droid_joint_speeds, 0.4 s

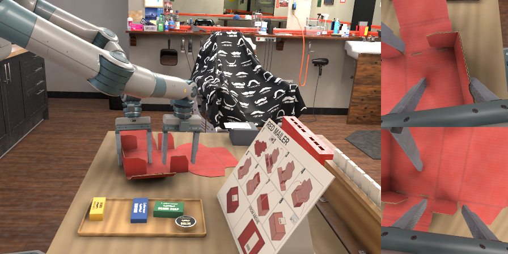R joints 62 16 -82 59 69 -79 -48, 682 -127 53, -6 -1 -100, 100 2 -6, 96. L joints 66 19 -110 87 72 -41 -15, 535 -31 18, 0 -38 -92, -100 0 0, 99. Torso joints 866. Base. Camera 397 -1377 594, 24 92 -31, 97 -24 3

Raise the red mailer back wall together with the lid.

[0.00, 0.00, 0.00, 0.00, 0.00, 0.00, 0.00, 0.25, 0.00, 0.00, 0.00, 0.00, 0.00, 0.00, 0.00, 0.22, 0.000, 0.000, 0.000, 0.000]
